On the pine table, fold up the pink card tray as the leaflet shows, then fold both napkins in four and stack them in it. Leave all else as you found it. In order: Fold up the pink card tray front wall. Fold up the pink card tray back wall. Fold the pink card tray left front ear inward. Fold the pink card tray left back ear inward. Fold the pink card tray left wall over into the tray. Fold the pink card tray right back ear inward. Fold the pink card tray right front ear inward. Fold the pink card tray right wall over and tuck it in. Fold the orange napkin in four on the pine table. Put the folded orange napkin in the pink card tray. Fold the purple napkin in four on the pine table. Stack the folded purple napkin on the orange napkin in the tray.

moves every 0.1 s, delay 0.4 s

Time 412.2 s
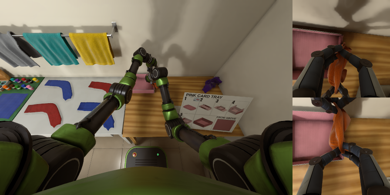C557 R513660395518583553598479499000t500494642i512507645m488507644e542645290 L513658424515596526599484501000t500505643i512494646m488493646e465608325 E500557

R478514499 L478513499501500502500
R478514499502499500500 L478514499501500502500
R479514499 L479514499501500502500
R480514499 L480515499
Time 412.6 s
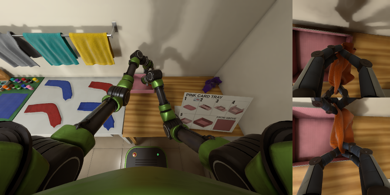C557 R504665395518583553598479499000t500494642i512507645m488507644e539645289 L505663424512596527599487501000t500505643i512494646m488493646e461613324 E500557

R481514499 L481515499501500501500
R482515499 L482515499501500501500
R482515499 L482515499
R483514500 L483514499501500501500
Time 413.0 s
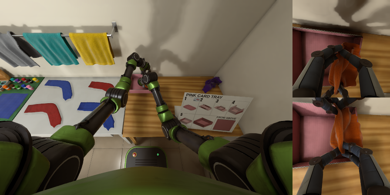C557 R498669395518582554598479500000t500494642i512507645m488507644e537645288 L499667424510596527599489501000t500505643i512494646m488493646e459614323 E500557

R484513500 L484514500501500501500
R484513500 L485513500501500501500
R486513499500500501500 L485513500501500501500
R486512499 L485512500
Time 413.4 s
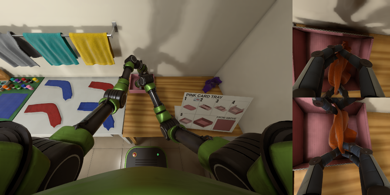C557 R492675396518582554598479500000t500494642i512507645m488507644e534644288 L492673424509595528599490501000t500505643i512494646m488493646e456616322 E500557

R487511499 L486511499501499501500
R487511499500500501500 L487510499
R488510500 L488510499500500501500
R489509500 L489509499500500501500
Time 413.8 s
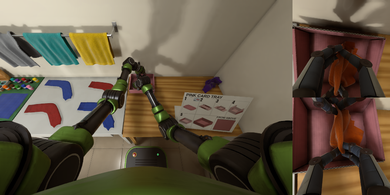C557 R487679396518582554598479500000t500494642i512507645m488507644e533644289 L488677425508595529600491501000t500505643i512494646m488493646e454617322 E500557

R490508500 L490509499
R491508499 L491507499500500501500
R494505499500500501500 L494505499
hold
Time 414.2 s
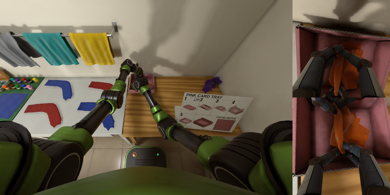C557 R483683396517582554598480500000t500494642i512507645m488507644e531643290 L483681425507595529600492501000t500505643i512494646m488493646e452616323 E500557

R499500499
L500499498
hold
hold
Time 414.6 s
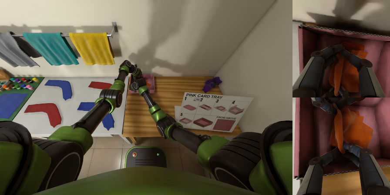C557 R480686396517582554598481499000t500494642i512507645m488507644e530642290 L480684425507595529600493501000t500505643i512494646m488493646e451615323 E500557

Rt500510496i500491496m500491497 L500499498500500501500t500496498i500504498m500505498
R500499498501500501500t500508497i500493497m500493498 L500499498500500502500t500501500i500500499m500501499
R499499498501500502500t500505498i500496498m500496498 L500499499500500503500t500507502i500494501m500495501
Rt500496501i500503500m500503500 L499499499500500503500t500508502i500493501m500494501
R499499499500500502500t500490503i500508502m500508502 L499499498500500503500t500511502i500490501m500491501
R499499500500500503500t500489503i500508502m500508502 L499498498500500504500t500506501i500495500m500495500
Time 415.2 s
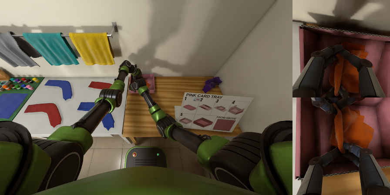C557 R480686396516583554598481499000t500494642i512507645m488507645e530642290 L480684425506595529600493501000t500505643i512494646m488493646e451615323 E500557

R498498500500500503500t500489503i500509502m500509502 L499497498500500504500t500506500i500494500m500494500
R498496499500500504500t500494501m500505501 L498496498500500505500
R497495499500500504500t500495500i500506500m500506500 L497495498500500506500t500505500i500494500m500495500
R497494499500500505500i500503500m500503500 L496494498500500507500m500496500
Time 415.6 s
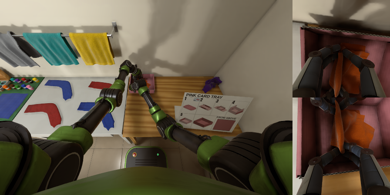C557 R479686396515583554599483499005t500489644i512511646m488511646e530642290 L479684425503596529600496501011t500515645i512487647m488487647e452615324 E500557

R495492499500500505500t500497500i500503500m500504500 L495492498500500507500t500503500
R494490499500500505500t500497500i500503500 L493489498500500506500t500502500i500497500m500497500
R492488499500500505500t500498500 L493487498500500506500
R491486499500500505500 L492485498500500506500t500501500i500499500
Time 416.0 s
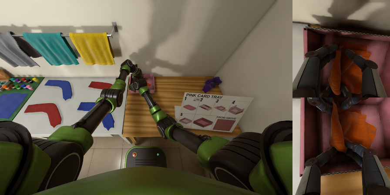C557 R478685396511583554599487499021t500480646i512519647m488518647e531643290 L479683425498596529600502501021t500520645i512481646m488482647e453615323 E500557

R490484499500500504500 L491484498500500506500
R490483499500500504500 L490484498500500506500
R489483499500500503500 L489483499500500505500
R490483499500500503500t500499500i500501500m500501500 L490482499500500505500t500501500i500499500m500499500
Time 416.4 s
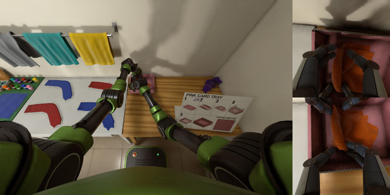C557 R476683396507584554600492499027t500477646i512521647m488521647e531643290 L477681425492595529600508501027t500522645i512478646m488479647e453616323 E500557

R494481499 L494481499
R499479499t500498500i500502500m500502500 L498479499t500502500i500498500m500498500
R502478499501500499500 L502478498
R506478497 L504478499
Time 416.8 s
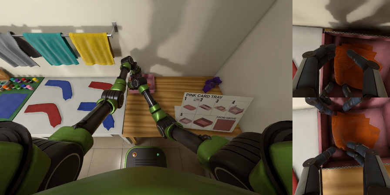C557 R473677396503584554600497499028t500477645i512522647m488522647e530642291 L473676425485595529599515501028t500523645i512478646m488478647e453617322 E500557

R517478484500500498500 L504484498
R529479469
R540479456500500498500 L504495496
R544480451 L507495493
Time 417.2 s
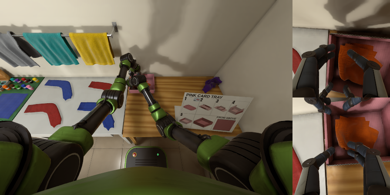C557 R472672396502584554600498499031t500475646i512524647m488523647e529641291 L472670425483594529599517501031t500524645i512477646m488477647e454617322 E500557

R544483454499501498500 L510495490500500499500
R543487460497503498500 L511495489
R541490465496504498500 L511496490500500498500
R540491467496504498500 L511496490500500498500
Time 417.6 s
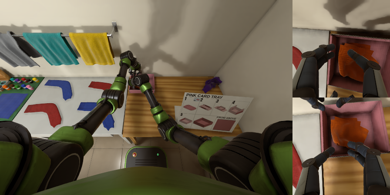C557 R480664387504584555600496500032t500475646i512524647m488524647e535647283 L473666425483594529599517501032t500525645i512476647m488476647e454617322 E500557

R539492468496505498500 L511495490
R539491467496505498500 L510495490500500498500
R539491467495505498500 L508497492
R537492469495504498500
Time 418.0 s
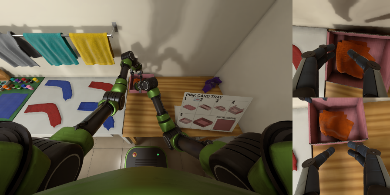C557 R494660375506585552600494497032t500475646i512524647m488524647e541652274 L476665422485595529599516501032t500525645i512476647m488476647e455620320 E500557

R527494478
R515497487
hold
hold
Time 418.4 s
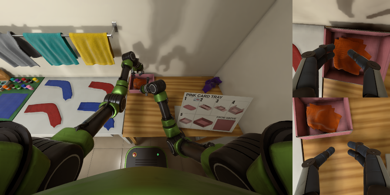C557 R505658366510587549599493493032t500475646i512524647m488524647e545654269 L479664420486595529599514501032t500525645i512476647m488476647e456621319 E500557

hold
hold
hold
L500498499
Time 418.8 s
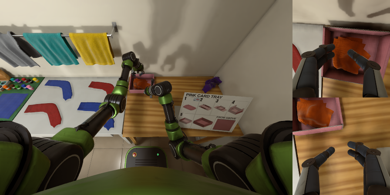C557 R511657360512588546599491491032t500475646i512524647m488524647e547655266 L479664419487595529599514501032t500525645i512476647m488476647e456622318 E500557

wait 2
L496497493501498500500
L491496487501497500500
L486495480500495500500
R500499499 L483495476500494500500
L481495472500493500500
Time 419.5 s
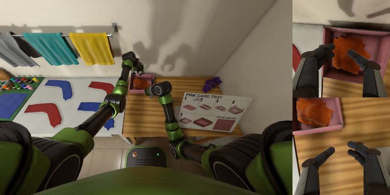C557 R511657360512588546599491491032t500475646i512524647m488524647e547655266 L479664419487595529599514501032t500525645i512476647m488476647e456622318 E500557

R500499500t500501500i500498500m500499500 L479495469500492500500
R500500506501500499500 L477494466500491500500
R499501512501499498500 L476494465499490499500
R498502519501499497500t500504499i500496499m500496499 L476495463499490499500
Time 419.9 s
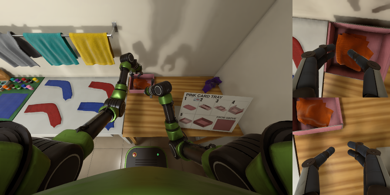C557 R511657360512588546599491491032t500475646i512524647m488524647e547655266 L475662413485595528599513507032t500525645i512476647m488476647e454629312 E500557

R497503524501498496500t500503500i500497500m500497500 L477495462499489498500
R496504528501498495500t500505499i500495499m500496499 L477496461499489498500
R496505530501497494500t500502500i500498500m500498500 L477495462499489498500
R495506532502497494500t500503499i500497499m500497499 L478496462499490498500
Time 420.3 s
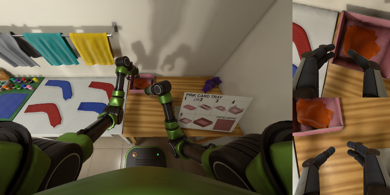C557 R511657363513588546599490492030t500476645i512522647m488523647e547654267 L468661404483595527598513516032t500525645i512476647m488476647e451635306 E500557

R495507533502497494500t500507498i500494498m500494498 L480496464499490498500
R495508535502497494500t500501500i500499500m500499500 L481497466499490499500
R495509537501498494500t500505499i500496499m500496499 L484497468499491499500
R495511539500498494500t500498501i500501501m500502501 L486498472499492499500
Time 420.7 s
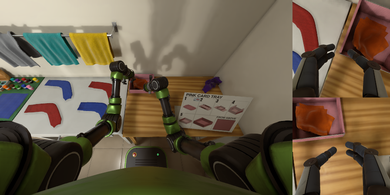C557 R510659373517586548598484494021t500480645i512518646m488519646e544652276 L460660390482595524595510529032t500525645i512476647m488476647e448643295 E500557

R494513540500498494500t500505499i500496499m500497499 L488499475499493499500
R494514540500498494500t500500501i500500501m500499501 L492499483
R494516539501498494500t500502500i500499500m500499500
R495517537501498494500t500507497i500494498m500494498
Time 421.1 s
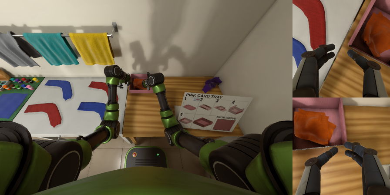C557 R508662385522584549597477497014t500484644i512515646m488516645e541648284 L454659380482596521592509538032t500525645i512476647m488476647e446648287 E500557

R496519534501499494500t500500501i500500501m500500501
R497520530500499495500t500502500i500498500m500498500 L500499499
R499521525500499496500t500497503i500501502m500501502
R500523521500499497500t500500501i500499500m500499500
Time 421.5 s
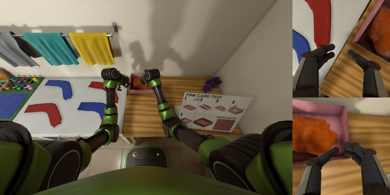C557 R507667398527583549595470498010t500487644i512513646m488514645e537643293 L452659376482596520591509542032t500525645i512476647m488476647e445649284 E500557

R501525518t500507497i500494498m500494498
R501526516501500498500t500501500i500499500m500499500
R501527513t500505498i500496499m500496499
R501525510501500498500t500499502i500500501m500500501
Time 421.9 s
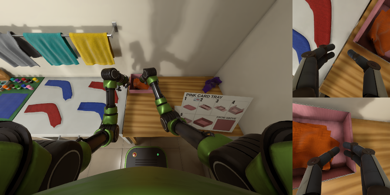C557 R506674407530581549594465499009t500487645i512512646m488513646e535638299 L452659376481596520591509542032t500525645i512476647m488476647e445649284 E500557

R502522508t500502502i500497501m500497501
R502517505t500501502
R501512502t500504501i500496501m500497501
R500508500i500496500m500495500
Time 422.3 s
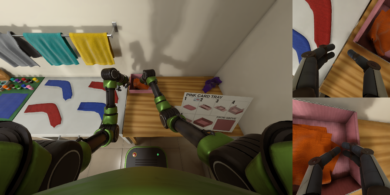C557 R506683412532581550593463499001t500491644i512509646m488510645e534635302 L452659376481596520591509542032t500525645i512476647m488476647e445649284 E500557

R500506499t500508497i500494498m500495498
R500505499t500515492i500488494m500488495
R500504499t500521488i500483492m500484492
R500503502i500484492
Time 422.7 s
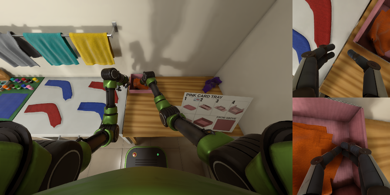C557 R506688413533580550593463499000t500494646i512506647m488507647e534634304 L452659376481596520591509542032t500525645i512476647m488476647e445649284 E500557

R499502505t500517490
R498502508
R498502509
R499502509
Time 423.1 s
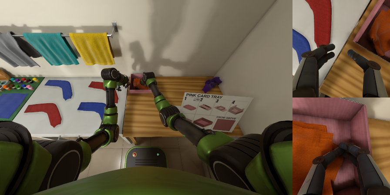C557 R506689414533580550593463499000t500499643i512503646m488504645e534634304 L452659376481596520591509542032t500525645i512476647m488476647e445649284 E500557

R499502510
R499502510
R499502509
R499502506
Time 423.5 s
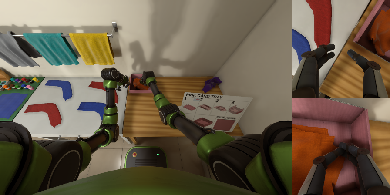C557 R506689416533580550593462499000t500499643i512503646m488503645e533632306 L452659376481596520591509542032t500525645i512476647m488476647e445649284 E500557

hold
hold
hold
hold
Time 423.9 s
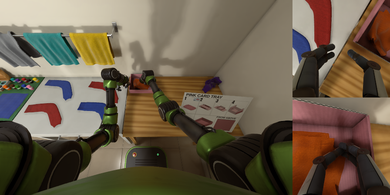C557 R505689420533580550593462499000t500499643i512503646m488503645e532628311 L452659376481596520591509542032t500525645i512476647m488476647e445649284 E500557

R500502501
R499502504
R499502507
R499502508
R499502508
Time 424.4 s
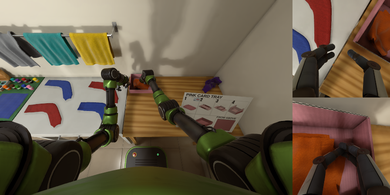C557 R505689420533580550593463499000t500499643i512503646m488503645e532627311 L452659376481596520591509542032t500525645i512476647m488476647e445649284 E500557

R499502508
R498502508
R498501508
R499497505
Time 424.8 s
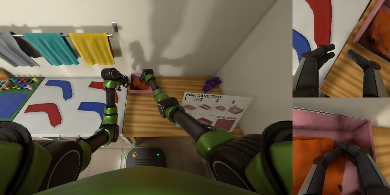C557 R504689423533580550593462499000t500499643i512503646m488503645e531623314 L452659376481596520591509542032t500525645i512476647m488476647e445649284 E500557

R500492501
R501487499
R501484497500500500500
R501487497
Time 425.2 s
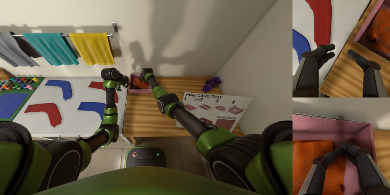C557 R503689426533580550593462499000t500499643i512503646m488503645e530618318 L452659376481596520591509542032t500525645i512476647m488476647e445649284 E500557

hold
hold
Rt500507497i500493497m500494498
Rt500501499i500497499m500498499
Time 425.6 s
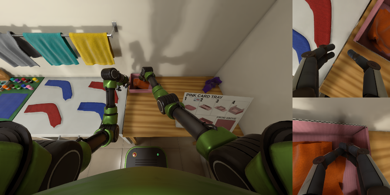C557 R504685425533580550593463499000t500499643i512503646m488503645e530620316 L452659376481596520591509542032t500525645i512476647m488476647e445649284 E500557

Rt500497501i500501500m500502501
hold
Rm500501500
Ri500499500
